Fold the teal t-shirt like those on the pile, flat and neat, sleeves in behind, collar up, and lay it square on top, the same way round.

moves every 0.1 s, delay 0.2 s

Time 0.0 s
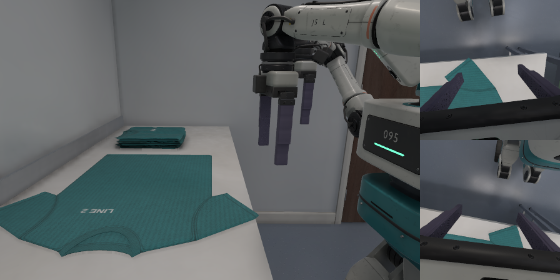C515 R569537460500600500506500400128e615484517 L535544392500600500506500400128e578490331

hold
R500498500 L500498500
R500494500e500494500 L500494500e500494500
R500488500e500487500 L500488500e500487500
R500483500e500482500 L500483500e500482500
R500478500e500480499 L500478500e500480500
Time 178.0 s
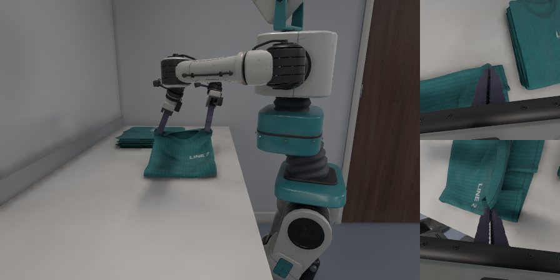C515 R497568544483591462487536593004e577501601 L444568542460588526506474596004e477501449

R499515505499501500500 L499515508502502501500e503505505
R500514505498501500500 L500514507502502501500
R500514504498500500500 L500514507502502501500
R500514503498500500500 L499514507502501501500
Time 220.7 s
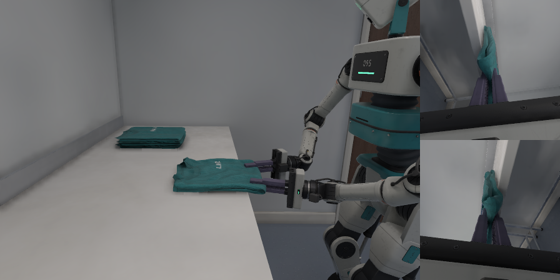C515 R537596506403500474500600500010e632560582 L537596469404500527500400500009e626560390

hold
R500498500 L500498500
R500496500 L500495500500500499500
R500493501499500499500 L500492500500500498500
R500490500499500498500 L500490500500500498500
R500487499500500497500 L499488500500500497500
R500485500500500496500 L499486500500500496500
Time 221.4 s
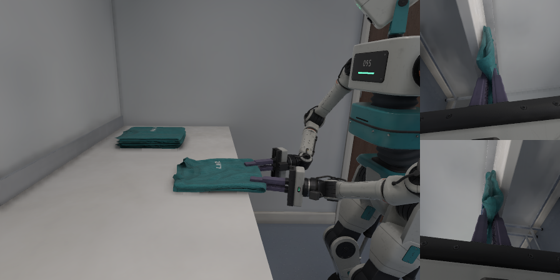C515 R537594506403501475501600500010e632559583 L537594469404501527498400500009e627559389

R499482501500500495500 L498483499500500496500e495491490
R497480500500500495500 L497480499500500495500
R495478500500500494500e491488510 L495478500500500493500
R493476500500500492500 L494476500500500492500
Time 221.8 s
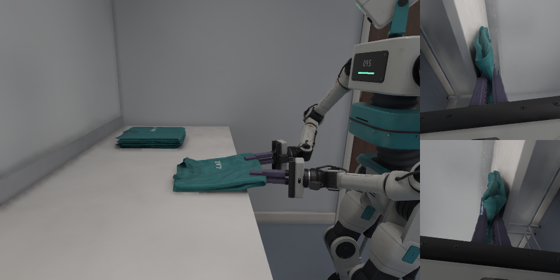C515 R537589506403506475506600500010e632557587 L536589469404506526494400500009e626556385

R492476500500499491500 L492475500500500492500
R491475500500500492500 L491476500500500491500
R491476500500500492500 L491476500500500491500
R490476500500500491500 L491476500500500492500
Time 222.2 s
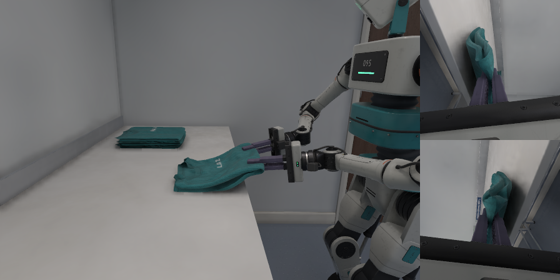C515 R534578506405517474517598500010e627551591 L534578469405517526483402500009e622551381

R489476500500500491500 L489476500500500492500e481481497
R489477500500500492500 L489477500500500492500e479479498
R488478500500500492500 L488477500500500492500e481480500
R488477500500500492500 L488477500500500492500
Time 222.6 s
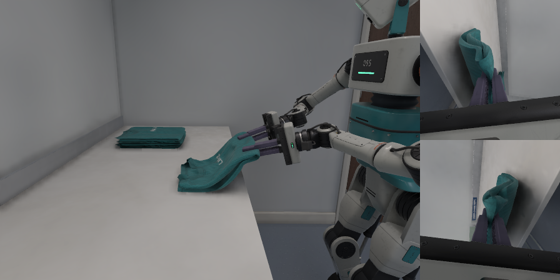C515 R529566506408530474531595500010e619544593 L529566469408530527469405500009e614544380

R488477499500500493500 L488477500500500493500
R487478500500500493500 L487478500500500493500
R486478501500500493500 L486478500500500493500
R486478500499500494500 L486478500500500494500
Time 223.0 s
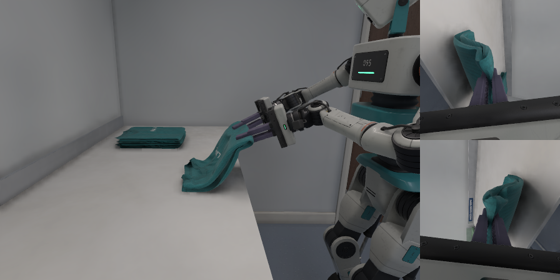C515 R524556506412541474542591500010e611535593 L524556469413541526458409500009e606535380

R486479500500500494500 L486478500500500494500
R486478500500500494500 L485478500500500494500
R486478500500500494500e485479494 L485478500500500494500
R486478500500500495500e486479494 L486478500500500495500
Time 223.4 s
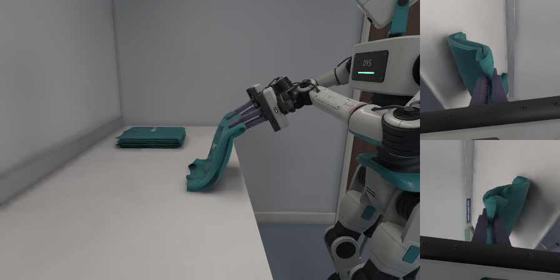C515 R518547506416548474550587500009e604527591 L518547469416548526450413500009e599527382

R486477500500500495500 L487478500500500496500
R487477500500500496500 L488477500500500496500
R488477500500500496500 L488477500500500496500
R488477501500501496500 L488476500500500496500
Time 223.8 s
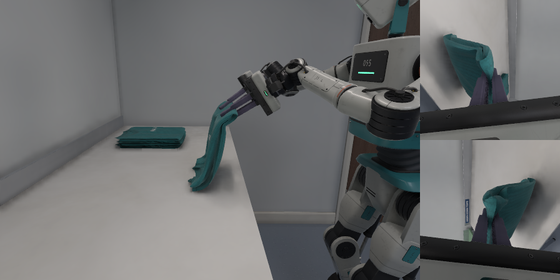C515 R511536506421556474558582500009e598519588 L511536469421556526442418500009e594520385

R489476500500500496500 L489476500500500496500
R491476499500500497500 L491476500500500497500
R493475500 L493475500500500498500
R495474501 L495475500
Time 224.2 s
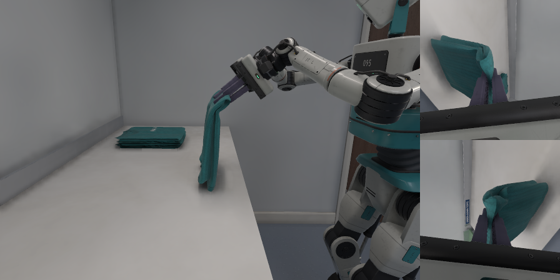C515 R506526506425561474563578500009e593511584 L506526469425561527437422500009e589512390

R497475500 L497475500
R498476500500500499500 L498475499
R499477500 L498477500
R499478500 L498479500
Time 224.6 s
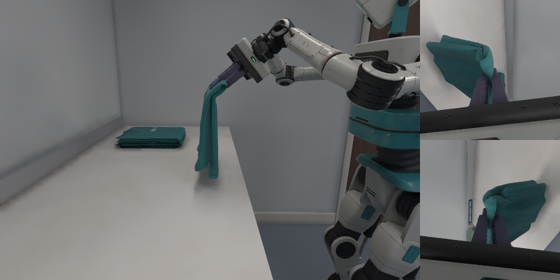C515 R503515506426562474564577500009e590505581 L503515469426562527436424501009e587506393

R499481500 L499481500
R499483500 L500483500
R499486500 L500487500
R500489500 L500489500
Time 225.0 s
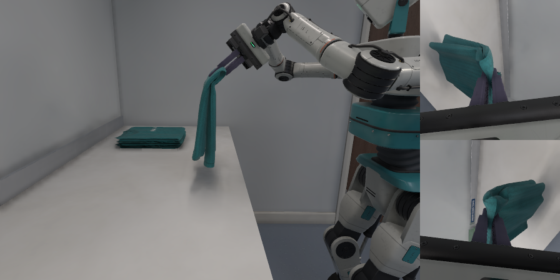C515 R503505506426562474565576500009e589500578 L503505469426562527436423501009e585501395

R500492500 L500491500
R500495500 L500494500
R500498500
hold
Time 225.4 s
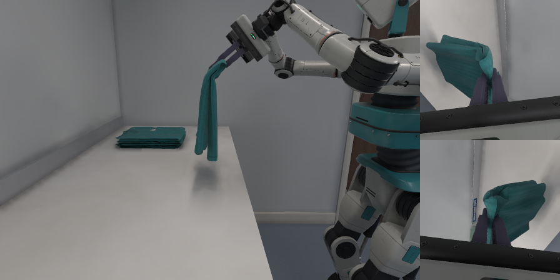C515 R503500506426562474564576500009e588497577 L503500469426562527436423500009e585498396

hold
hold
hold
hold
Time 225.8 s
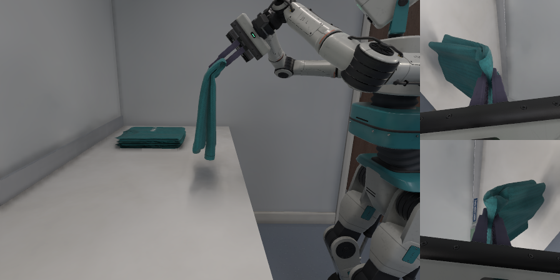C515 R503500506426562474564576500009e588497577 L503500469426562527436423500009e585497396

hold
hold
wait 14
B501500497
B502500489
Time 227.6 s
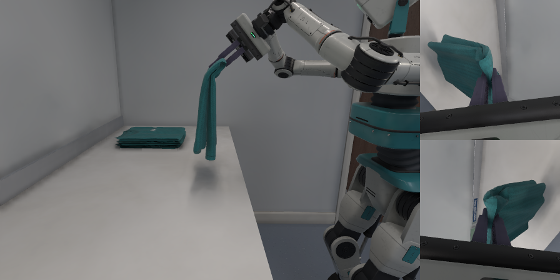C515 R503500506426562474564576500009e588497577 L503500469426562527436423500009e585497396

B503500478
R500499502 B504500466
B506500456
R500500502 L500500502 B507500448
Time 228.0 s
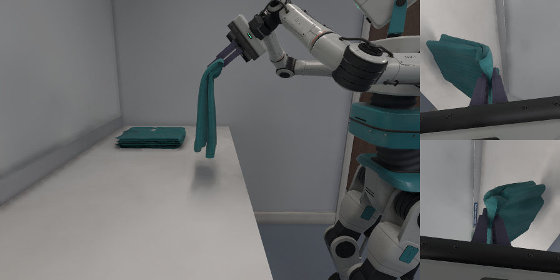C515 R503500514425562478564576497009e591497580 L501500477428562530436423504009e581497399

B508499440
R501500501 L500499501 B509499434
B510499429
B510500426
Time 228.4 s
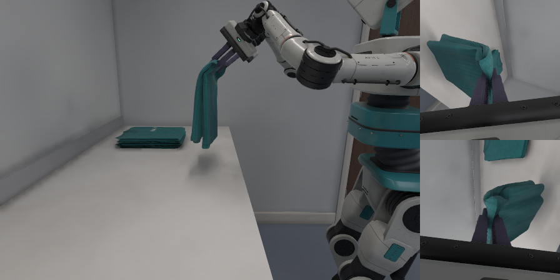C515 R507500543422562491563576486009e604497592 L499500507434562542437423514009e565497415

R500500500 B510500424
L501500500 B510499424
B510499426
B509499430
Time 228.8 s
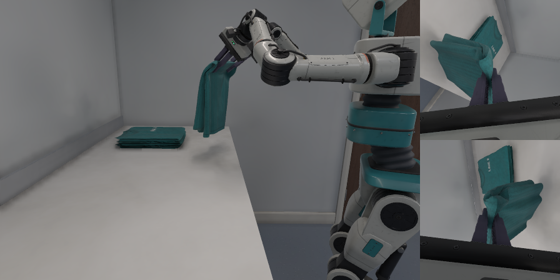C515 R521499580422562509558576472009e626497605 L504500547445562556442424529009e548497442

B509500435
B508500442
R500500499500501500500 L499499499 B507500449
B505499458
